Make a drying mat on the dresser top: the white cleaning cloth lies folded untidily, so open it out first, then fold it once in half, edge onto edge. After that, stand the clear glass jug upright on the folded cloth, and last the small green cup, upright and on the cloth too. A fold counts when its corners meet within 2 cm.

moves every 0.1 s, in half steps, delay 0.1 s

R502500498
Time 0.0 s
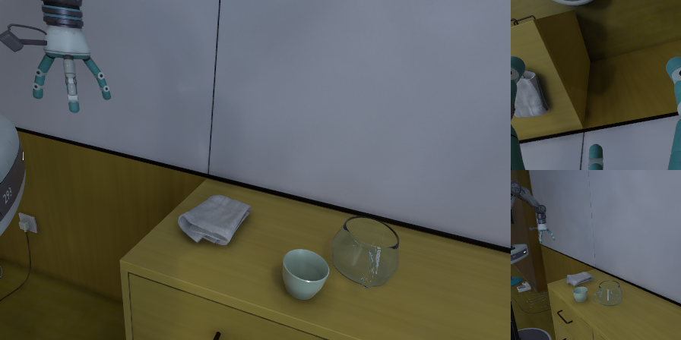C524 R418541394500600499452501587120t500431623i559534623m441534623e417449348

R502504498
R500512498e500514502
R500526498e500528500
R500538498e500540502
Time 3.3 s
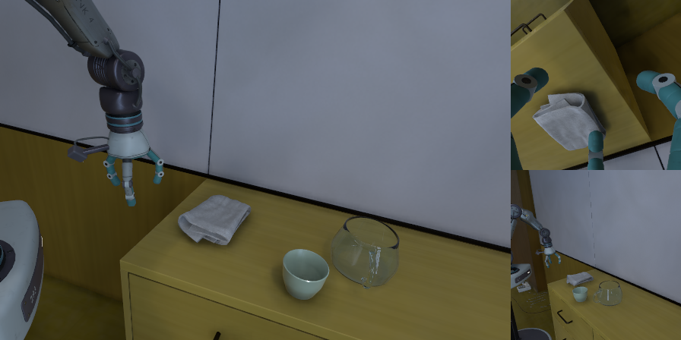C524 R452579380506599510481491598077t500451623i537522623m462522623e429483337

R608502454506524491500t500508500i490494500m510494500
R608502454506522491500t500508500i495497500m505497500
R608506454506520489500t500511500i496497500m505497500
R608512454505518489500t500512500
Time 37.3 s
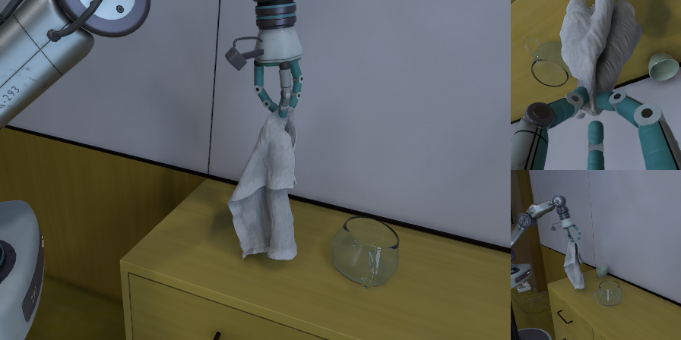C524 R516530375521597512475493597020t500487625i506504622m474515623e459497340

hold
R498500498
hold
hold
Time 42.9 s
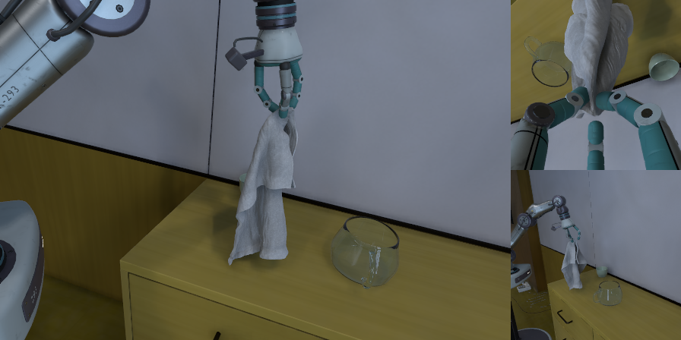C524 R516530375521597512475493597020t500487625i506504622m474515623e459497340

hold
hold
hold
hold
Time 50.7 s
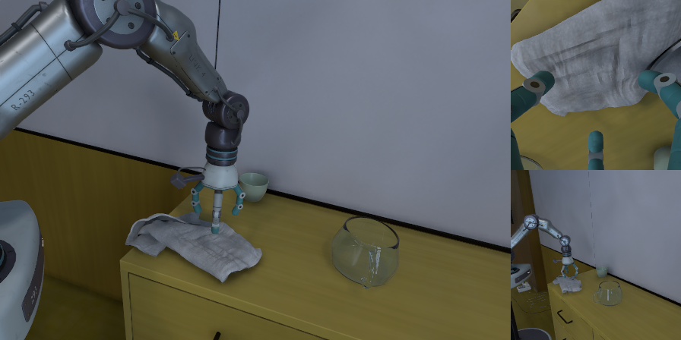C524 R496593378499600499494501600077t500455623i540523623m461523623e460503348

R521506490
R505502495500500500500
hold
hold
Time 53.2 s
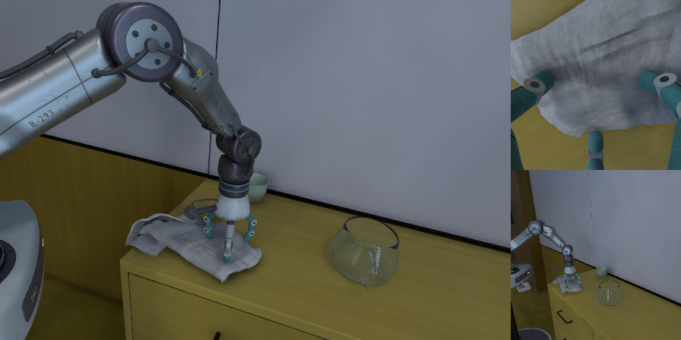C524 R500605375500600500497500600077t500455623i540523623m461523623e466509350

R500508498
R500506498
R498508498t500501500i496497500m505497500
R498508498t500506500i490494499m510494499
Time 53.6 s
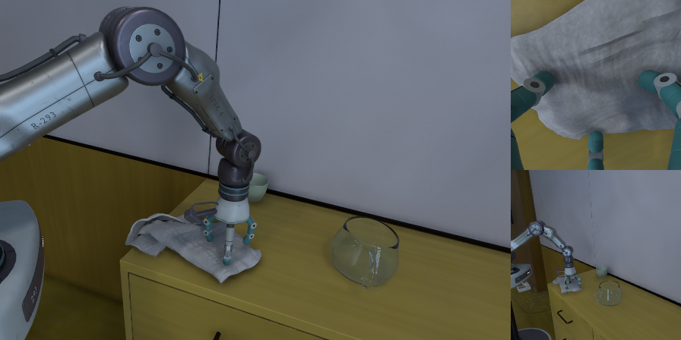C524 R500607375500600500497500600077t500455623i539523623m461522623e466510351

R500508498t500510499i485491498m515491498
R500508498i489493499m511494499
R500510498t500507499
R500510498t500505500i496498500m503498500
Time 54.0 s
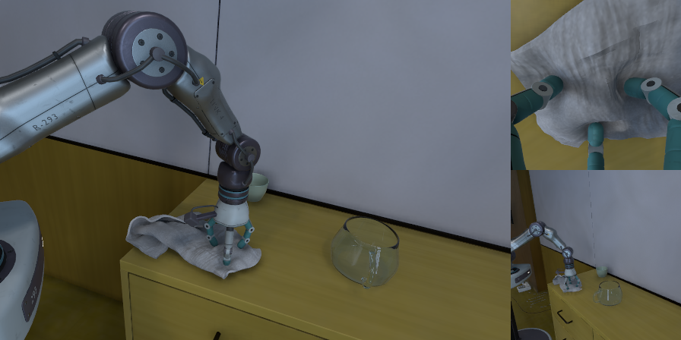C524 R500609375500600500496500600053t500464622i528516622m474515622e467511351

R500510498
R500498498i498499501m500500501
Ri497499501m500500501
Rt500502500m501500500
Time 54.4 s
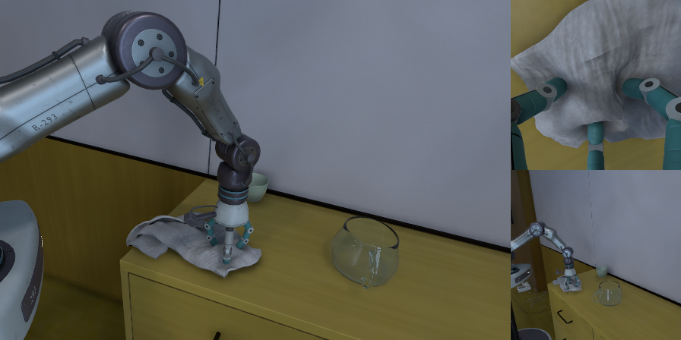C524 R500609375500600500497500600050t500467622i528516623m475515622e467511351

Rt500502500i497498500
R500502498
Rt500502500m501499500
hold
R488506508502496498500i498499500m500500501
R473512521502492498500
R458510532500488500500
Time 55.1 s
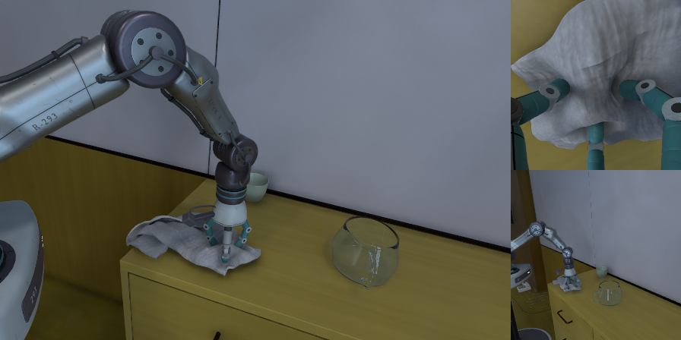C524 R497609377501600501494499600044t500469622i523513621m475514623e465511353

R447508537500486500500
R442508540500486500500
R440508540500486500500t500501501
R438506538500488500500
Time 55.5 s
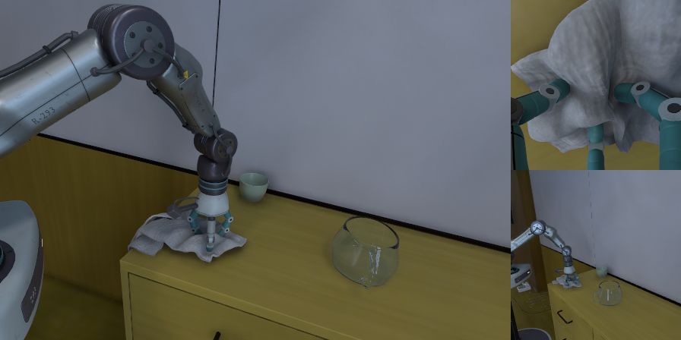C524 R487609385500600500485500599043t500469622i521512621m475514623e461510357

R435506533500488500500
R443508526502490500500i504502502
R455508519502494500500
R471506512500496500500
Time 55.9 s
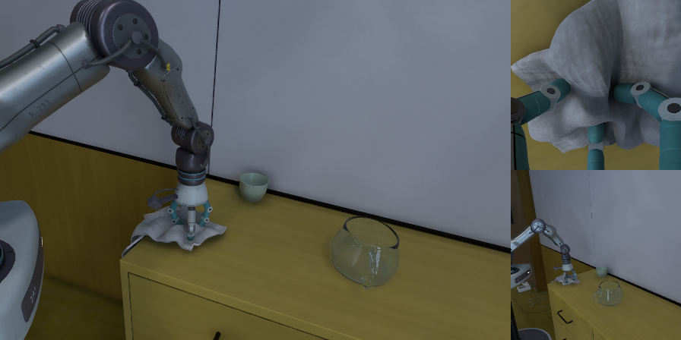C524 R476609391501600501477500597043t500469623i521512621m475514623e454508362

R487506503500498500500
hold
hold
R498508500m501499500
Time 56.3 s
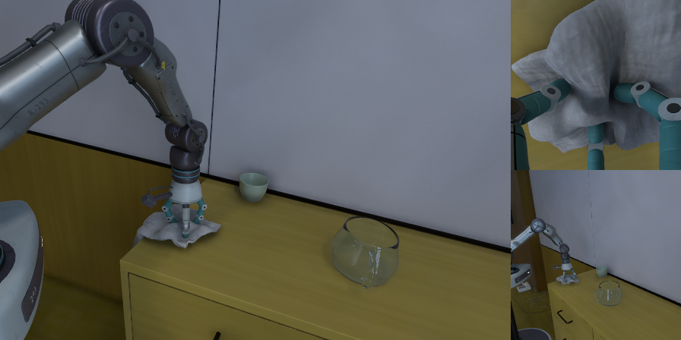C524 R473609392500600500476500597043t500469623i521512621m475514623e452508363

hold
hold
hold
Rt500501500
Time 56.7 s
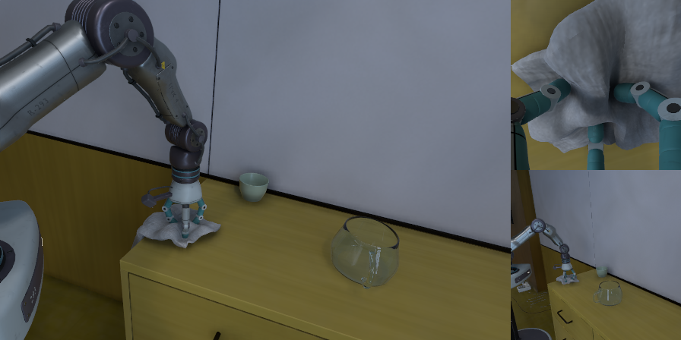C524 R473609392500600500476500597042t500469623i521512621m476514623e452508363

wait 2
R502508498
R518510494t500500501m499500500
R536510487t500497501i507504502m496502500
R553512481500502500500t500493501i508504501m492504500
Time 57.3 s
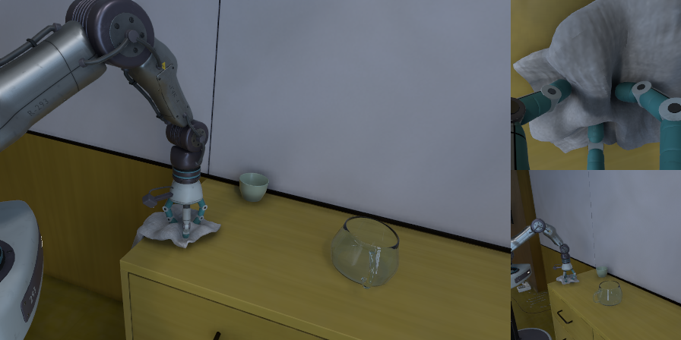C524 R474609392500600500476500597043t500471622i524514622m476514623e452508362

R564512477t500492500i506503501m492505500
R567512476t500492500i502501501m493504500
R567512474t500493500
R567512474i493496501m498501500
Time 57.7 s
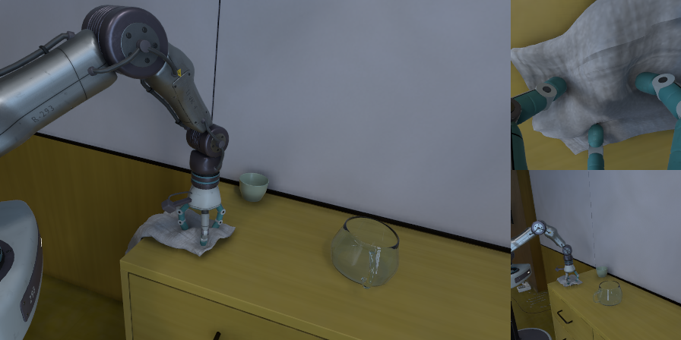C524 R486609388500600500476500597065t500464623i539523622m469518623e459511359

R568512472t500500501i495497501m503498500
R565512467t500512499i483490500m514492497
R563512465t500523494i468482494m527484490
R562512462t500529489i457475486m534481482
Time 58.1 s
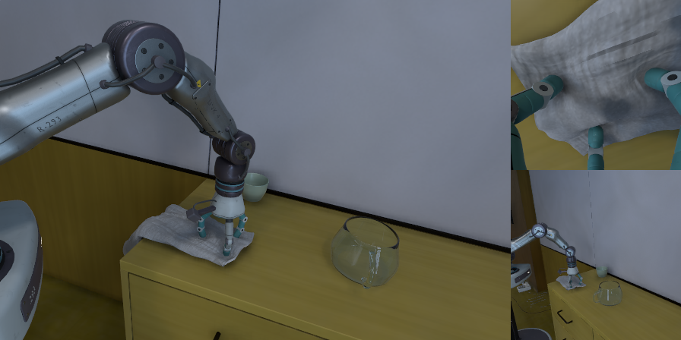C524 R500610381499600499477501597061t500468623i542524622m474515622e468515354

R560512462502498498500t500519493i466480490m522487489
R551510466t500509499i486492497m507496499
R539506474t500505501i498499502m501500504
R522508484t500503501i501500502m498501504
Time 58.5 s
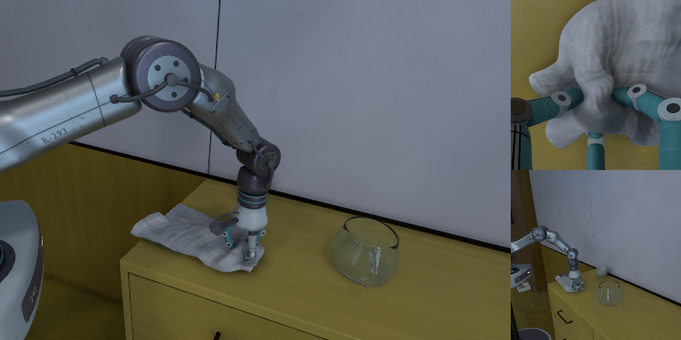C524 R511610375500600500476500597021t500481620i518510619m490506616e473519350

Rt500502501i501501502m498501503
Ri501501502m498501503
R503510497t500501501i502501502m498501502
Ri503502502m498501502
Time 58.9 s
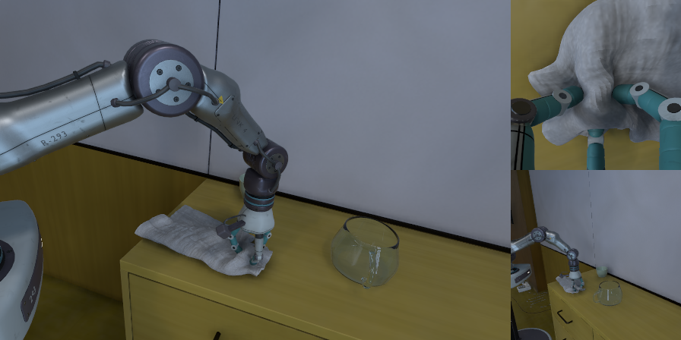C524 R513610374500600500476500597025t500481621i520512620m487508620e473519349

Rt500500501m498501501
hold
Rt500499501i503502502
hold
R500510498t500496502i506503503m497502501
R500506498t500479506i517510506m483510505
R501502496500500500500t500460505i532519505m465520504
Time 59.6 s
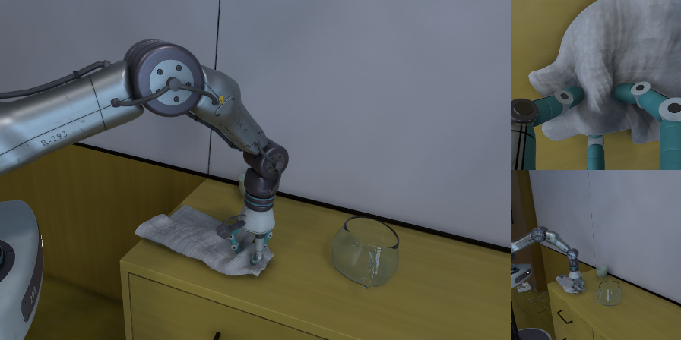C524 R513610374500600500476500597030t500481622i521512621m482510623e473519349

R501502496t500456501i534520503m461523500
R498506498t500461495i538522496
R498508500t500470490i533519490
R498504500t500484493i526515488
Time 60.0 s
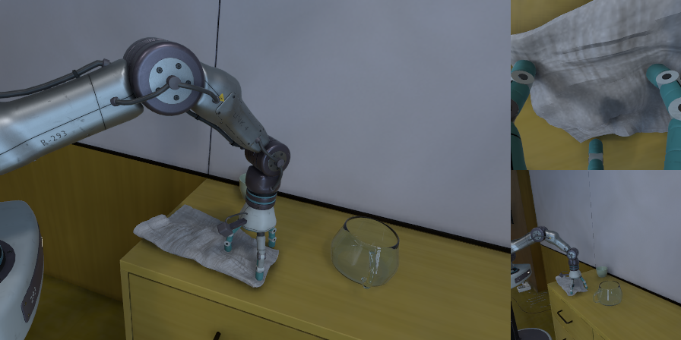C524 R513609373499600500476500597120t500430623i558534624m443533625e473518349

Rt500498500i516509491
R498496498t500506503
R500492498t500507503i500500501
R500492498i489494506
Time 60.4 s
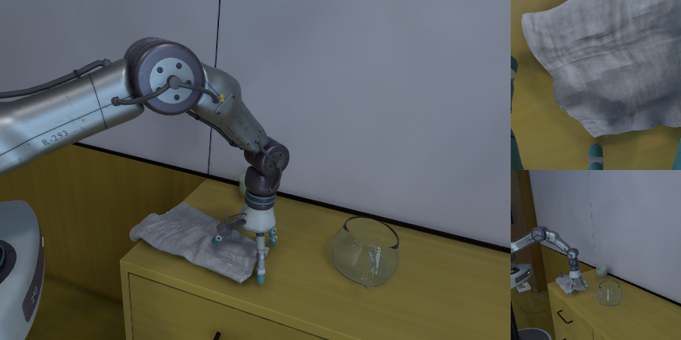C524 R513609374500600500476500597120t500428622i574542615m441534624e473518349

Rt500502501i487492508
hold
Ri495497502
hold
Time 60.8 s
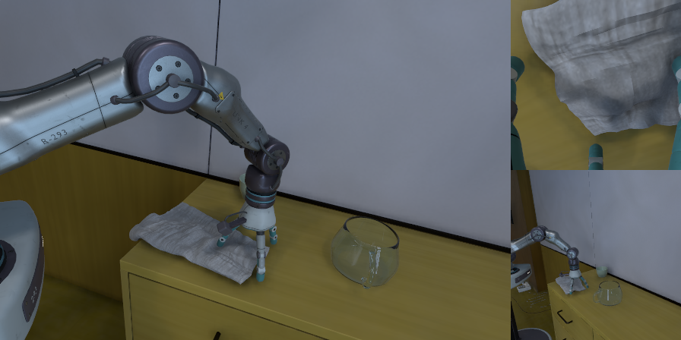C524 R513608374500600500476500597120t500431623i561535623m441534624e473518349

Ri498499501
R498486498
R498466498i498499501
R494450501500506500500i499499500
